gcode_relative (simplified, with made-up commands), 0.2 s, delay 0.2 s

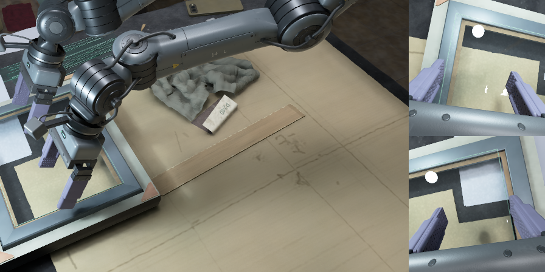R 716 -97 79, 50 5 -87, 0 -100 -6, 94. L 714 108 82, 50 -2 -87, 2 -100 4, 94. Base. Camera 759 754 795, -33 -62 -71, -88 47 0

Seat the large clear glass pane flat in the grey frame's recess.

T1 G91 G1 X0.1 Y0.0 Z-0.5
T2 G91 G1 X0.0 Y0.5 Z-0.3 A0.0 B-0.2 C0.1 S94.0
